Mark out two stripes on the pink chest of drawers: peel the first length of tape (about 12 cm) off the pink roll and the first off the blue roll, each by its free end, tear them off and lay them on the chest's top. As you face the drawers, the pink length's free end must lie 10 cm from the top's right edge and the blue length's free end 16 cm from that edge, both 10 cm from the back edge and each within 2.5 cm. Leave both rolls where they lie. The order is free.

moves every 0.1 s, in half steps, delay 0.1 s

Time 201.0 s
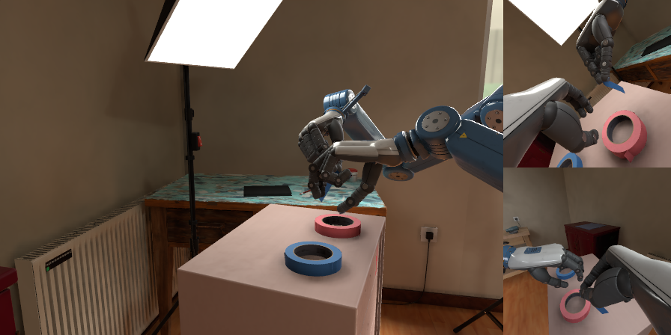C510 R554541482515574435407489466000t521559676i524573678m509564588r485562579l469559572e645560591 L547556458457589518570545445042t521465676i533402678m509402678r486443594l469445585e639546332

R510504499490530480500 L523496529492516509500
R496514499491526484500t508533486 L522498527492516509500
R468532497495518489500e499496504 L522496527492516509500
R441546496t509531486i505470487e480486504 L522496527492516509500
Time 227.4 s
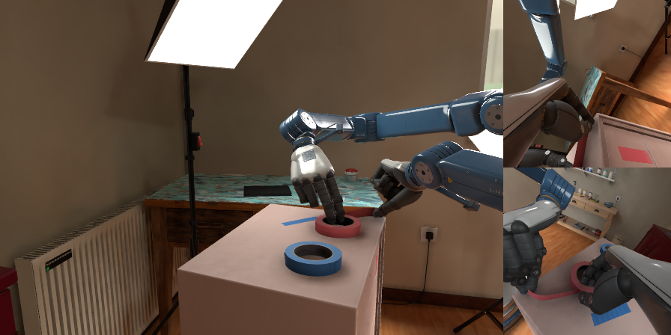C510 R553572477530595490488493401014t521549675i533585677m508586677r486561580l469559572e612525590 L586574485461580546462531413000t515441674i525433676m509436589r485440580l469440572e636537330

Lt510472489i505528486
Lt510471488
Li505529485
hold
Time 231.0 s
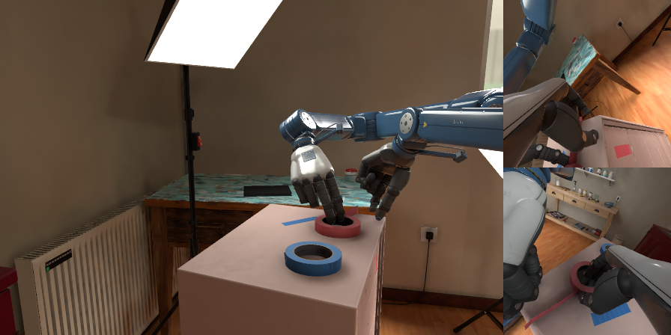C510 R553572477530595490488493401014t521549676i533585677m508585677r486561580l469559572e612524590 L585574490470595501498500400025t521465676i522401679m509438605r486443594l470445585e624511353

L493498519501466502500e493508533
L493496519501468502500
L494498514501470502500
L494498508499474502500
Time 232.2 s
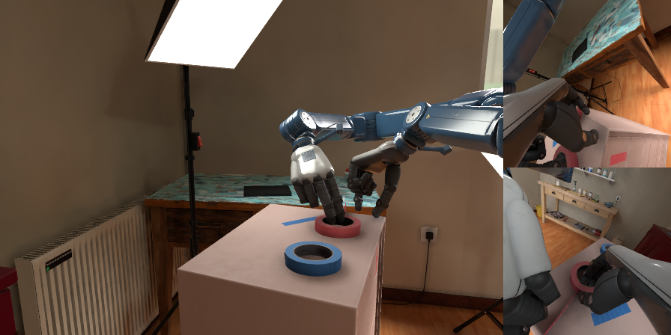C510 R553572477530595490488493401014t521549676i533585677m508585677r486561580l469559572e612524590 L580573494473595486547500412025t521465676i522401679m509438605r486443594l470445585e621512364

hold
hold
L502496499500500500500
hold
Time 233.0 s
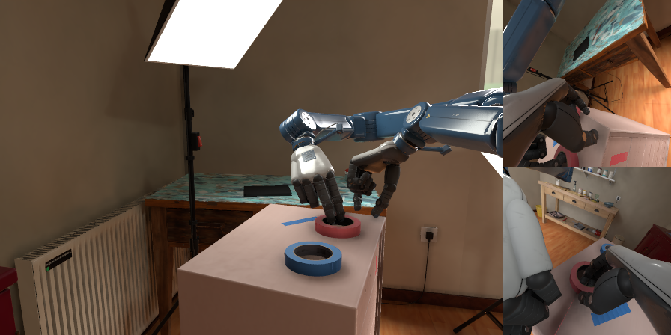C510 R553572477530595490488493401014t521549676i533585677m508585677r486561580l469559572e612524590 L580573494473595485548500412025t521465676i522401679m509438605r486443594l470445585e621512364

hold
hold
hold
hold
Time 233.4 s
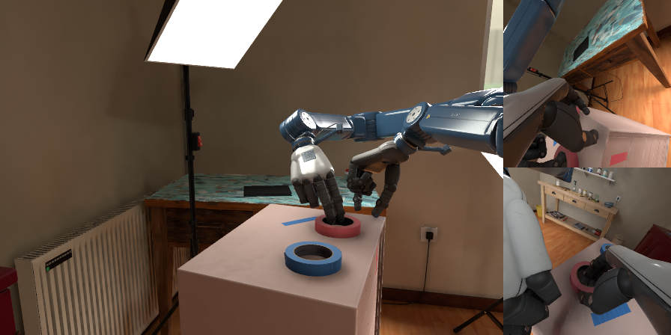C510 R553572477530595490488493401014t521549676i533585677m508585677r486561580l469559572e612524590 L580573494473595485548500412025t521465676i522401679m509438605r486443594l470445585e621512364

hold
Rt502517494i499492497m500492496
Rt501504499i500498499m500498499
Rt500499500i500501500m500501500
hold
Rt500499500i500501500m500501500
Ri500501500
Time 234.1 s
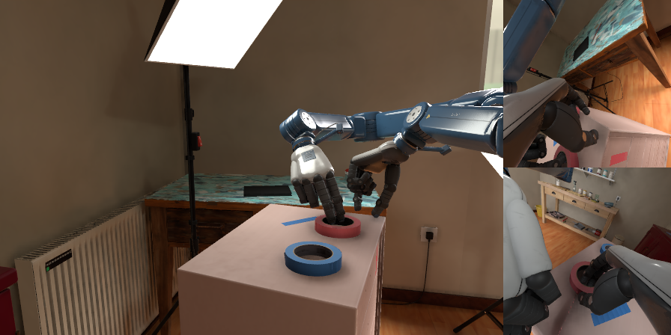C510 R553572477530595490488493401018t521547676i533586677m508587678r486561580l469559572e612524590 L580573494473595485548500412025t521465676i522401679m509438605r486443594l470445585e621512364

Rt500497500i500504500m500504500
Rt500491500i500509500m500508500r500499502l500500503
Rt501488500i501511500m500510500r500497509l500498504
Ri501507500r500499507l501497509
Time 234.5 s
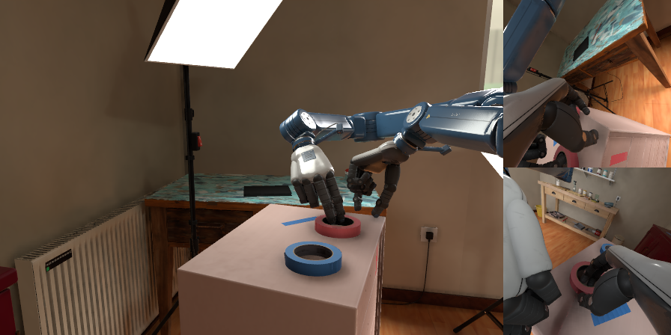C510 R553572477530595490488493401030t521542676i533593677m508593677r486560581l469559574e612524590 L580573494473595485548500412025t521465676i522401679m509438605r486443594l470445585e621512364

Rt501496501i501503501r500499504
Rt500499501r500500503l500500504
Rl500500503 L504498499500502500500
R506496500500506500500r500500503 L506498498500510500500
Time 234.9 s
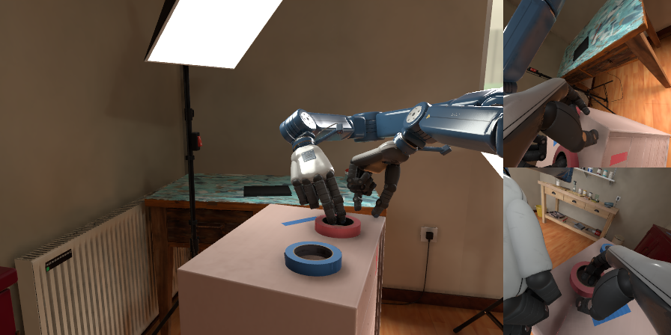C510 R553572477530595490488493401042t521535677i534598678m509598678r486558588l469556581e612524590 L580573494473595485547500412025t521465676i522401679m509438605r486443594l470445585e621512364

R510496499500514500500r500500503 L507498496500518500500e502496485
R513498500500518500500r500500503l501500502 L509498495500526500500e503496480
R513498500500518500500 L508496493500532500500e503496476
R512498499500518500500r500499502e527532507 L510496493500538500500
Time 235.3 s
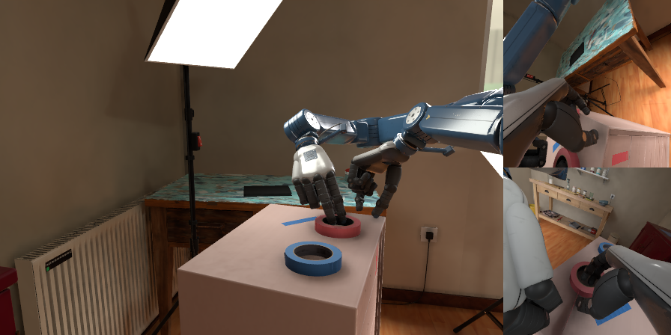C510 R554572477529595487479493403042t521535677i534598678m509598678r486558592l470556584e617533591 L581574493471595489535499406025t521465676i522401679m509438605r486443594l470445585e622510361

R512498499500518500500 L510498493502538499500
R510496499501518502500 L508498493502536499500
R510498499500516500500 L508498493502532499500
R508496498500514500500 L505496496502524499500
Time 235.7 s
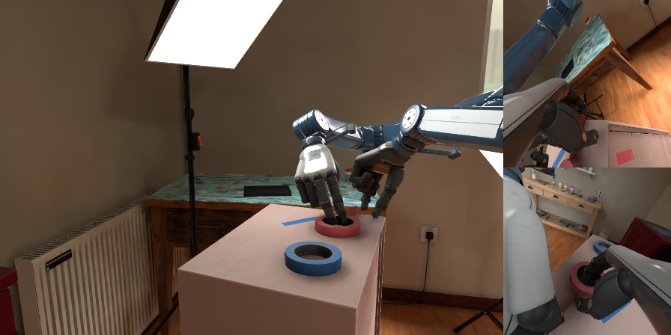C510 R556572477527595483466493406042t521535677i534598678m509598678r486557594l470556585e623539592 L582574493469595497509500400025t521465676i522401679m509438605r486443594l470445585e623511356

R508496498500512500500 L505498496501516498500
R508498498501510502500 L504498499
R506498500500506500500 L504498499499504498500
R506498498500504500500
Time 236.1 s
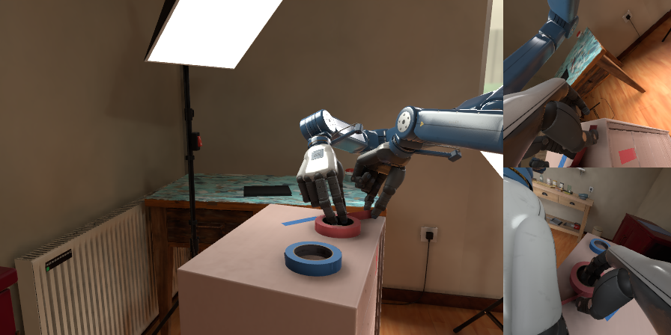C510 R557572476525595481458493409042t521535677i534598678m509598678r486557594l470556585e626542592 L583573492469595501499500400025t521465676i522401679m509438605r486443594l470445585e623512355

R504496499500504500500 L502498499500500500500
hold
hold
hold
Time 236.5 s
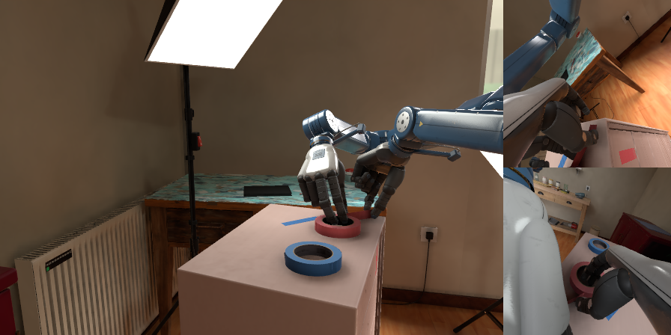C510 R557572476525595480457493410042t521535677i534598678m509598678r486557594l470556585e626543592 L583574492469595501499500400025t521465676i522401679m509438605r486443594l470445585e623512355

hold
hold
hold
hold
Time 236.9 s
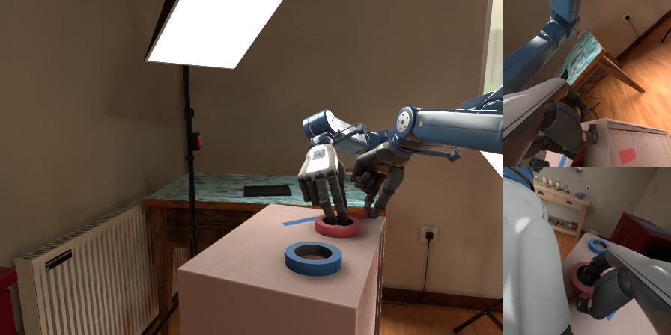C510 R557572476525595480457493410042t521535677i534598678m509598678r486557594l470556585e626543592 L583574492469595501499500400025t521465676i522401679m509438605r486443594l470445585e623512355

hold
hold
hold
hold
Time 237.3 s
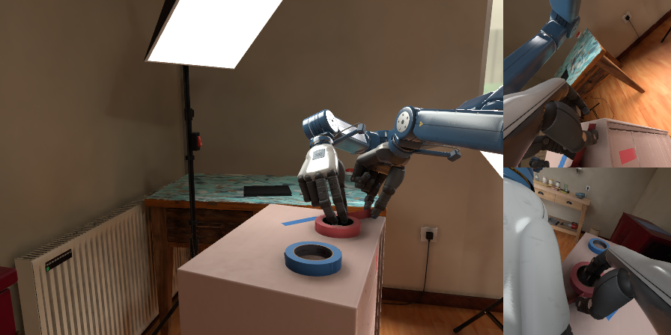C510 R557572476525595480457493410042t521535677i534598678m509598678r486557594l470556585e626543592 L583574492469595501499500400025t521465676i522401679m509438605r486443594l470445585e623512355

hold
hold
hold
hold
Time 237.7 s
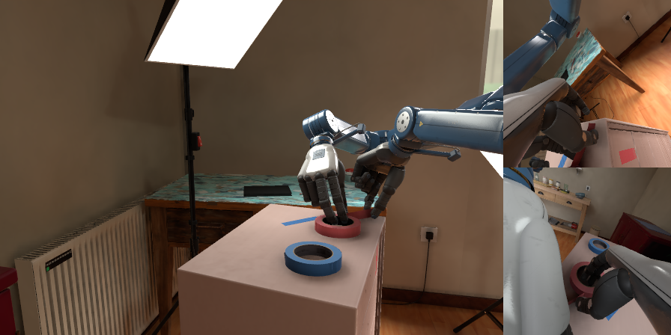C510 R557572476525595480457493410042t521535677i534598678m509598678r486557594l470556585e626543592 L583574492469595501499500400025t521465676i522401679m509438605r486443594l470445585e623512355

hold
L502498499500492500500
L500498500500484500500
L496496501500474500500
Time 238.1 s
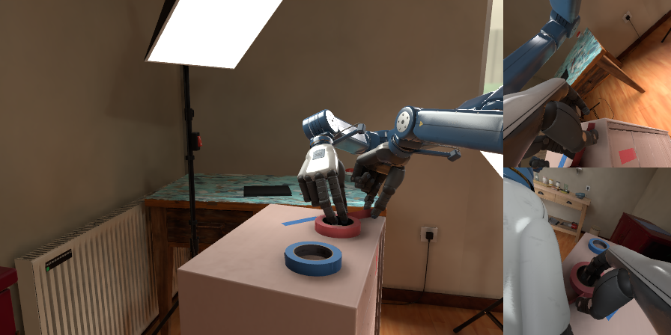C510 R557572476525595480457493410042t521535677i534598678m509598678r486557594l470556585e626543592 L583574492470595499502500400025t521465676i522401679m509438605r486443594l470445585e623511355

L494496500500468500500
L494498500501464502500
L494498500501464502500e497520524
R502498499500496500500 L494498500499464502500e497536526
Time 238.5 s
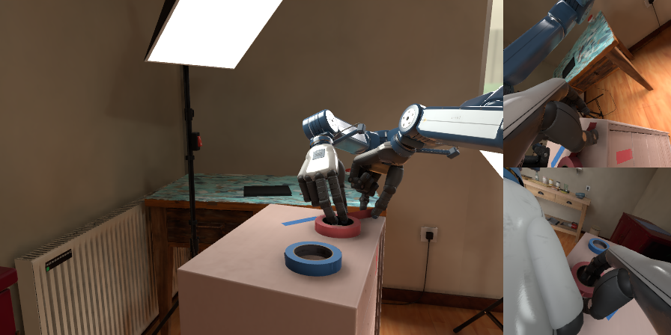C510 R557572476525595480457493410042t521535677i534598678m509598678r486557594l470556585e626543592 L581574492471595493525501403025t521465676i522401679m509438605r486443594l470445585e623512358

R498498501500490500500 L494498500498466501500
R496498501500484500500 L494498500499472502500
R492496502500480500500 L496496499499480502500t500499500i499502500
R492496500500478500500 L502498499t500495500i499506500
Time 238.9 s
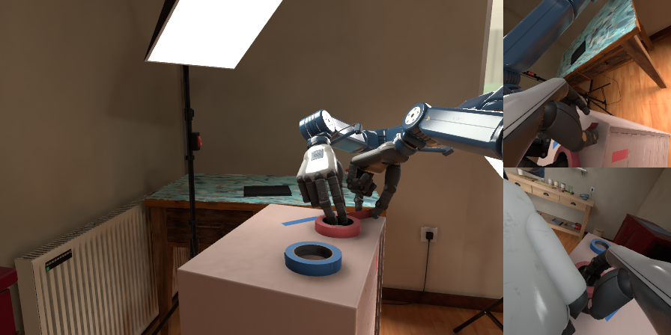C510 R556572477527595482464493407042t521535677i534598678m509598678r486557594l470556585e622539592 L579573492473595487545500411025t521465676i522401679m509438605r486443594l470445585e622515362

R492498500500476500500t500503500i500497500m500499501 L506498498t500492500i500509500
R494498500501476502500t500506500i500494500m500496501e463444496 L508498498t500490500i501511500
R494498500500478500500i500494500m500495500 L510498497t500490500i501507500
R496496499500482500500t500505500i500494500m500494500 L510498499t500497500i500505500
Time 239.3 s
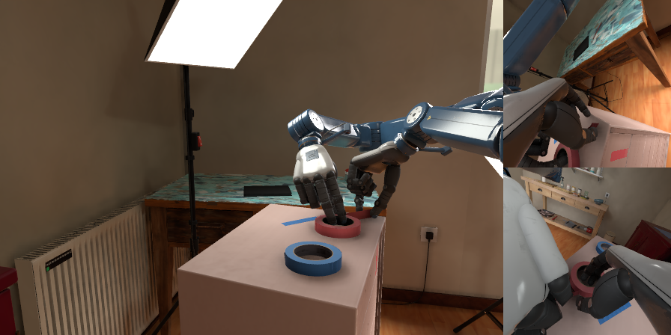C510 R554572477529595487481493402035t521539677i534594678m508596678r486557594l470556585e615529591 L580574492473595486547500412011t521456677i522411679m509438605r486443594l470445585e622515362

R496496499500488500500t500501500i500498500m500499500 L510498499t500497500i500503500
R500498500500494500500t500508498i499495499m500496499r500500499l500500498 L510498499t500499499i500505499r500500499l500500499
R502498501500498500500t500501500i500499500m500498500r499500500l500499500 L512498497t501492498i502510497m500500497r500500496l500499497
Rt500503499i500497499m500497499 Lt500499500i500499500m499500500r500500499l501500500
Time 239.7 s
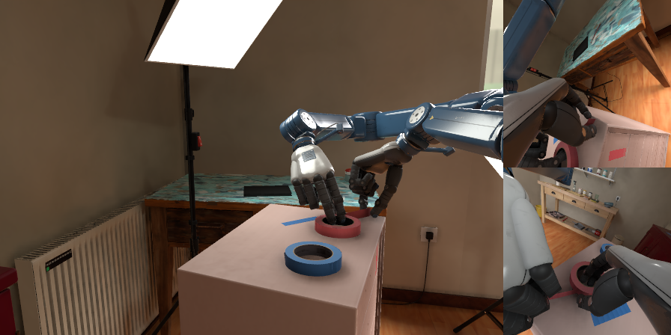C510 R553572477530595490488493401024t522544676i533589678m508591678r486557593l470556584e612523590 L581574491473595486547500412004t521452676i522416678m509438605r486443594l470445584e622515362

Rt501510497i499495498m500495498r500500497l501500498 Lm500500501r500500501l501500501
Rt500499500i500501500m500499500r500500501l501500500 Lm500500502
Rt500496501r500500501 Li500500501l500500501
R504496499t500500501i500500501m501500500l500500501 Lt500497500i500505500
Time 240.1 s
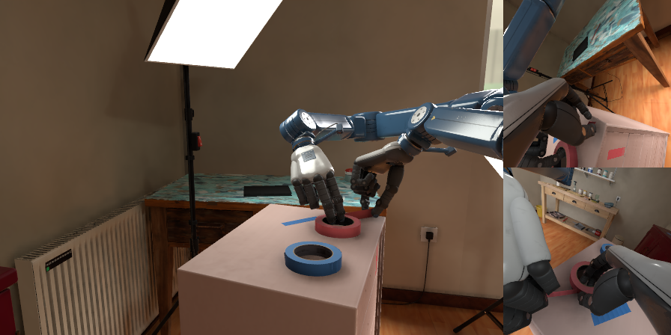C510 R553572477530595490488493401020t522547675i533588677m508588677r486557593l470555584e612524590 L582574491473595486547500412004t521451676i522415679m509438606r486443594l470444584e622515362

Rt501515496i499492498m500493497r500501497l500501497 Lt500495500
Rt503528491i498486496m500487495r500500496l501500496 Li501507499
Rt500498501i501500500m500502501r500500501l500500501 Lt500496500i501505500
Rt501508498i500495499m500497500r500500501l500500501 Lt500496500i501505500
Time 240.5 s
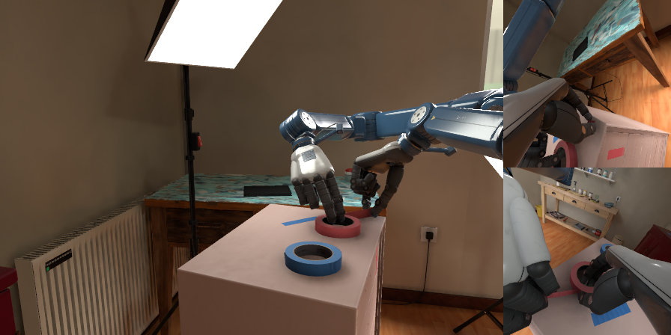C510 R553572477530595490488493401015t522549675i533586678m509586676r486557590l470556581e612524590 L582574491473595486547500412000t521447676i523421678m509438606r486443594l470444585e622515362

Rt502520494i498489497m499492497r500501497l500501498
Rt503529489i497485495m499487494r500500496l501501496 Lt500496500
Rr500500496 Lt499500500
Rt503529489i498485495m499486494r500501496l501501497 Lt501489496i502513495m500500498r500500498l500500498
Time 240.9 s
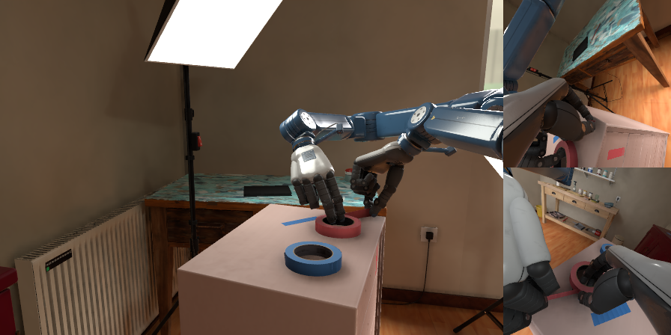C510 R553572477530595490488493401015t522550675i533585678m509586677r486557589l470557580e612524590 L582574491473595486547500412000t522444677i523424679m509438606r486443594l470444585e622515362

Rr500501496l501501497 Lt502478491i504525490m500501495r500500496l501500496
Rr500501496l500501497 Lt504470487i506532485r500500496
Rr500501496l500501497 Lm500500495r500500496l501499496
Lt504470487m500500495r500500496l501499496
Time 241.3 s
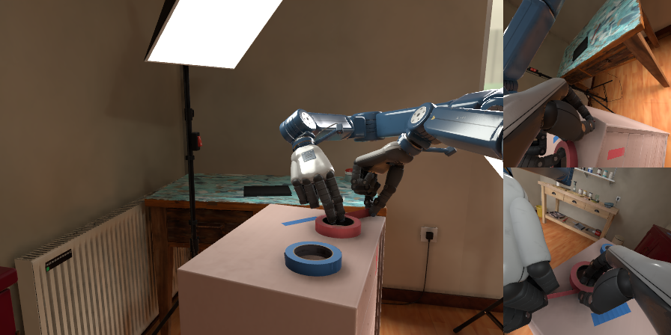C510 R553572477530595490488493401015t522550676i533585678m509586677r486558584l470558576e612524590 L582574491473595486547500412000t521442676i524427678m509439601r486443590l470444581e622515362

Rr499501496l500501497 Lr500500496
Lm500500496r500499496l500499497
Lm500500496r500499496l500499497
Rr500502499l500500499
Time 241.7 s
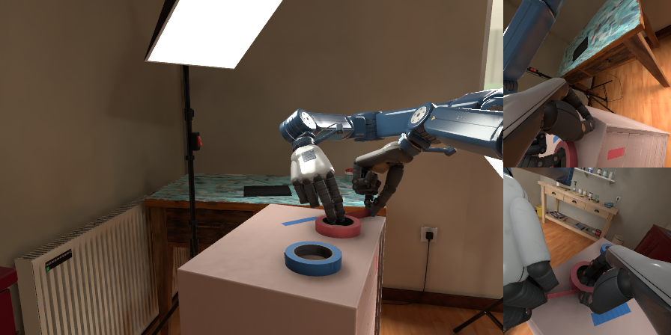C510 R553572477530595490488493401015t522550676i533585678m509586677r486559580l469559573e612524590 L582574491473595486547500412000t521442676i524427678m509438595r486443585l470443577e622515362

L504498499507498504500m500500496r500499496l500499497
L507498496520498511500
L510498491530500516500m500499497r499498498l500499498
L511498488535502519500
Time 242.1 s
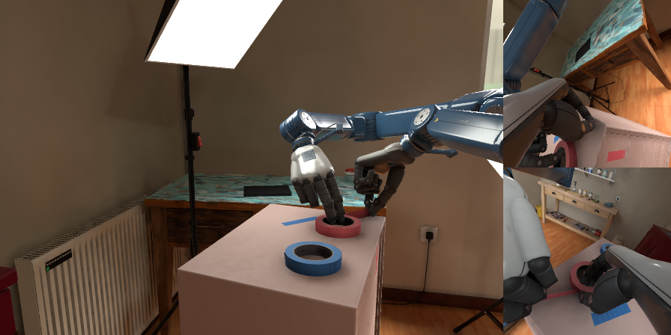C510 R553572477530595489488493401015t522550676i533585678m509586677r486561580l469559572e612524590 L582574491468595493548510413000t521442676i524427678m509438591r486442581l469441573e624522355

L512500490535500521500m500498498r499498499l500499499
L513504494535500521500
L512504497530500516500r500498499
hold
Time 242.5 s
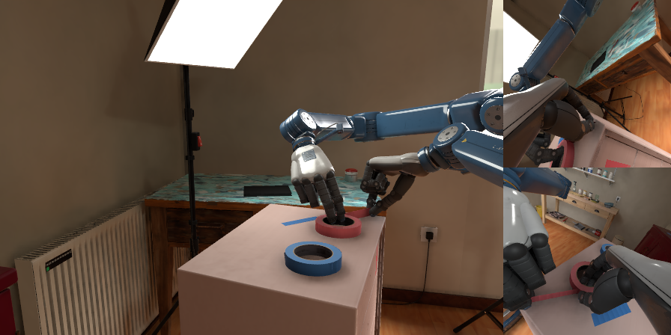C510 R553572477530595489488493401015t522550676i533585678m509586677r486561580l469559572e612524590 L583574491456588515544536418000t520441675i524427678m509436589r486440580l469440572e632540344

hold
hold
hold
L506498500507502504500
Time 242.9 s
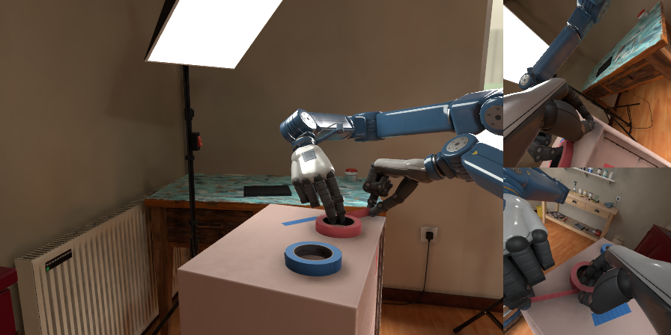C510 R553572477530595490488493401015t522550676i533585678m509585677r486561580l469559572e612524590 L583574491454587519544540420000t520441675i524427678m509436589r486439580l469440572e632542343

L508496498515502508500
L509494495522500512500
L509494495523500514500t507472488e542576481
L508496498515500510500e530552487
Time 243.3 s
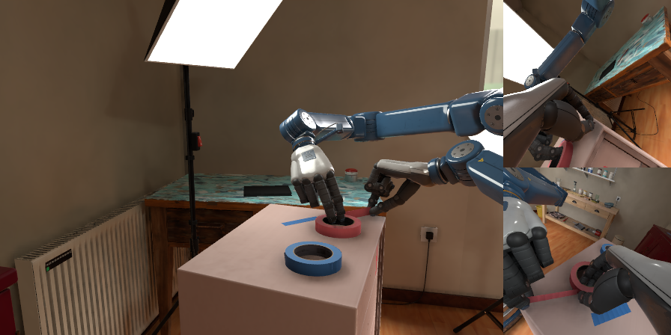C510 R553572477530595490488493401015t522550676i533585678m509586677r486561580l469559572e612524590 L584573491450582528541551424000t520441675i524427678m509436589r486439580l469440572e639554340

Le512520497
L502498501502500501500
hold
hold
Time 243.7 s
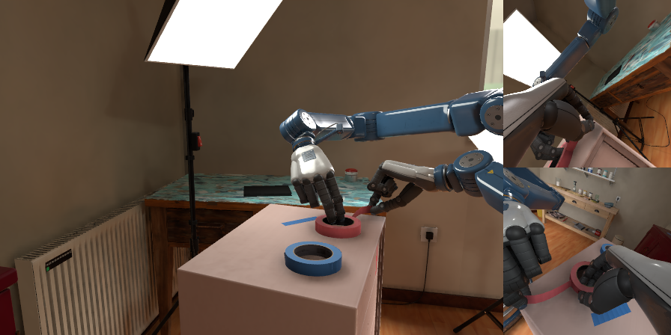C510 R553572477530595490488493401015t522550676i533585678m509586677r486561580l469559572e612524590 L584573491447579532539556427000t520441675i524427678m509436589r486439580l469440572e640557339

hold
hold
Rt501515495i499492497m500493497 L511478503
Rt500501500i500499500m500499500 L516454506504498499500
Rt500499500i500501500m500501500 L516426506509494495500e486482515
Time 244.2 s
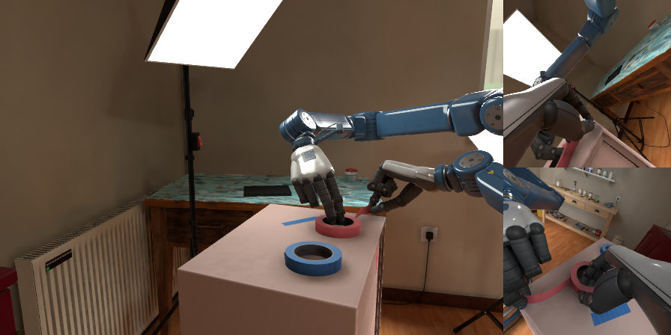C510 R553572477530595490488493401015t522549676i533585678m509586677r486561580l469559572e612524590 L585570492447579532539556427000t520441675i524427678m509436589r486439580l469440572e640556340

L508412500514488490500e483476513
Rt500500499i500501500m500501500 L501394496521484488500e473442506
R502494499t500500499i500501500 L493392492525482485500e465410494
R502478499t500495500i500505500m500505500r500500501l500500501 L480416475527480484500e476412474
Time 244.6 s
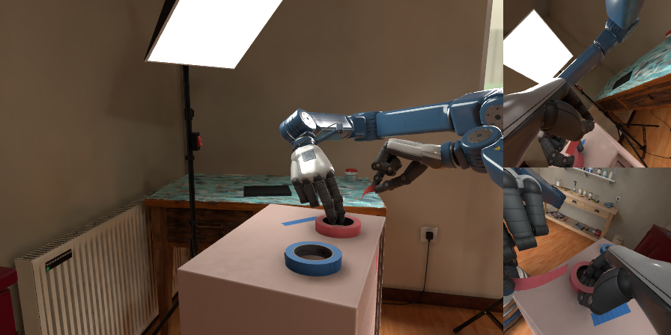C510 R553572477530595490488493401019t522547676i533587678m509588677r486561580l469559572e612523590 L586552492450578537549561438000t520441675i524427678m509436589r486439580l469440572e635545340

R500460500t500490501i500510500m500510500r500498506l500499502 L466448456528480481500e501462466
R487450500499500502500t500488501i500510500m500510500r500498505l501497507 L455474440530478483500e524520462
R470450498497502505500t500492501r500498509l501498504 L452486435530478483500
R445460497496502507500m500502500l501498508 L452490437528480483500t508471488
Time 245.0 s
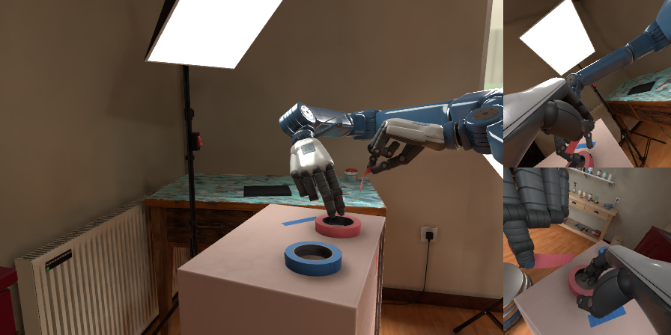C510 R551565477529595489488492401039t521537676i533597678m509598677r486559585l469557577e610519589 L579542483454576546565564459000t520441675i524427678m509436589r486439580l469440572e638544333

R427470498494504508500r500499507 L454492441527482484500
R410474499495504510500r500500503l501499506e458344471 L454490441527480484500e529546485
R402474499493506512500r500500503e457362458 L450490442527478484500e527544492
R403478503491504513500r500499502e458412456 L431492462528478483500e513544517
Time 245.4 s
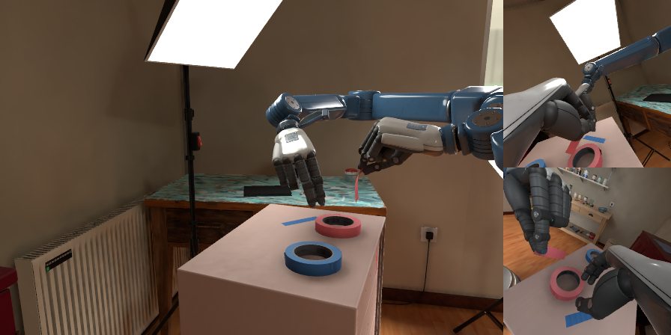C510 R535559477524596485487488402043t521535677i533598678m509598677r486558592l469555584e603493584 L569540472457572554577561481000t521441676i524427678m509436589r486439580l469440572e644554329

R410486512491504513500r500499501e464452463 L410498491528478483500e497544549
R414494521493504512500 L394502516528478483500e484538573
R416492526493506510500 L388500524528478483500e471504567
R420492525493506510500e468492470 L388500522528478483500e459466553
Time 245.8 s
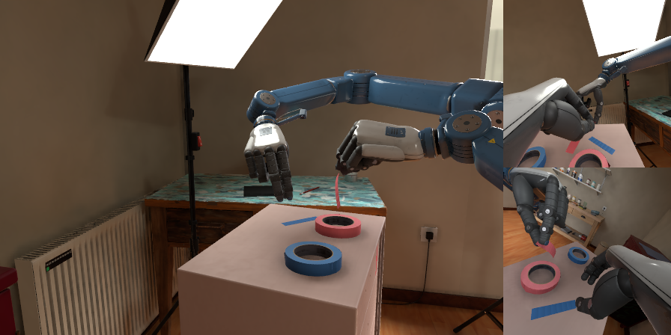C510 R516557479516596479486481403043t521535677i533598678m509598677r486557594l470555585e596485578 L550540470458566562586551504000t521441676i524427678m509436589r486439580l469440572e642559339

R422494525495504512500e466502470 L389498520529478485500e452438543
R421494523495504512500e463500465 L390498522527478486500e450426544
R419492523495504510500 L390498524527478486500e449420552
R420494525495504510500 L390498524527476484500e451420562
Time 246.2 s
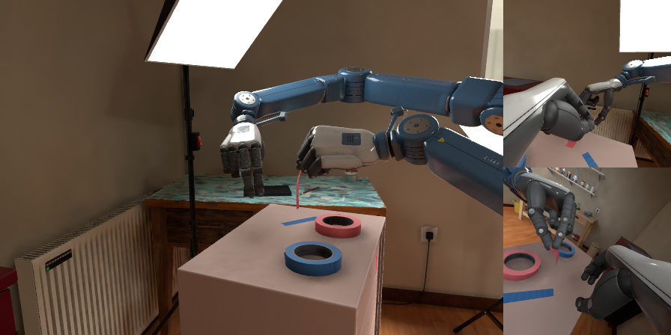C510 R498556484510596474484476404043t521535677i533598678m509598677r486557594l470555585e590484571 L526540475456558568589537525000t521441676i524427678m509436589r486439580l469440572e632545347

R422494525495504512500 L390498524528476483500e454418572
R440496517493504512500 L391500525528476483500e459416581
R467498508493506512500 L397506526526476482500e464416590
R507500494495506512500 L447522526515482487500e476452574
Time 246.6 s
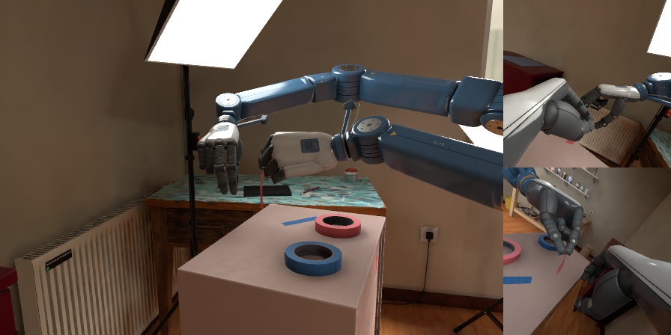C510 R483555488503595469484470406043t521535677i533598678m509598677r486557594l470555585e585485566 L503541480453549573588519544000t521441676i524427678m509436589r486439580l469440572e624528361

R541500482495504510500 L514544525502488491500e493496540
R563500473496502507500 L560558526491492492500e501518518
R567500472496502507500 L567556529485494492500e499508519
R564508475495502506500 L561556530480496489500
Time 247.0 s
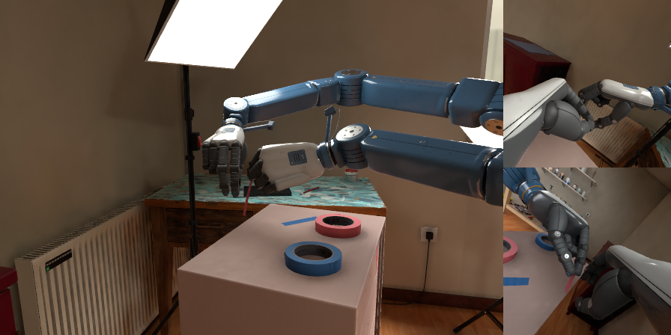C510 R490556484497594467483467407043t521535677i533598678m509598677r486557594l470555585e593489576 L504550485451552570585511551000t521441676i524427678m509436589r486439580l469440572e623528364

R558518479495502504500 L554554528478498488500e498508530
R553524481 L552552522479498485500e499514532
R544524481498500501500 L550548515480498487500e499506525
R532516487 L544542508482500489500e497498520
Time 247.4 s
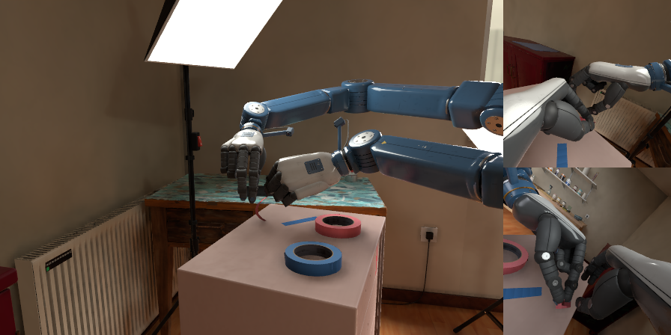C510 R500560480494593465483464408043t521535677i533598678m509598677r486557594l470555585e599497582 L515562489454564562585511552000t521441676i524427678m509436589r486439580l469440572e623530368

L538540501485500492500e498500515
R506498500 L533538499490500493500e500506508
L530532497492500494500t509471487e502510506
L519522494e501508504
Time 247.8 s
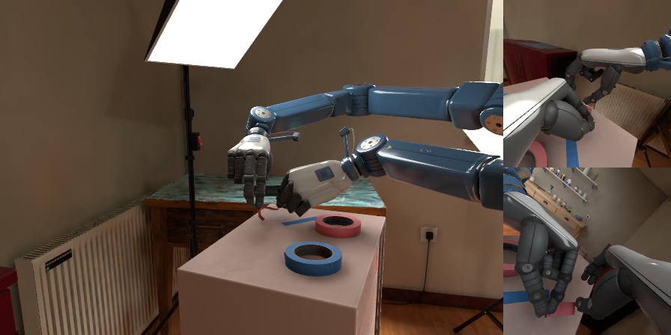C510 R503562478494593464483464408043t521535677i533598678m509598677r486557594l470555585e600498583 L522570489457571556585511551000t521441676i524427678m509436589r486439580l469440572e624531369

L512508497498500499500
hold
hold
hold
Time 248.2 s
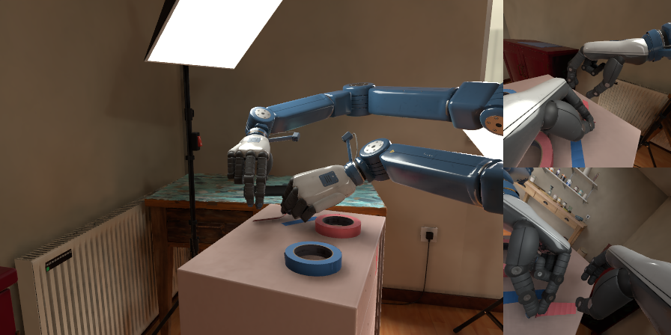C510 R503562479494593464483464408043t521535677i533598678m509598677r486557594l470555585e600498583 L524573489458573555585511551000t521441675i524427678m509436589r486439580l469440572e624532368

hold
hold
hold
R508510491
R510524485
